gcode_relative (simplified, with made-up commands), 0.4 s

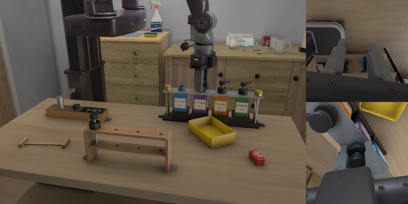R 467 -283 132, 0 0 -100, -39 -92 0, 29. L 364 367 202, 0 0 -100, 99 -17 0, 39. Base. Camera 555 -1223 453, -25 89 -38, 96 27 -2

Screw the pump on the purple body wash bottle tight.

T1 G91 G1 X0.0 Y0.0 Z-0.4 A-0.1 B0.0 C-45.9 S24.0
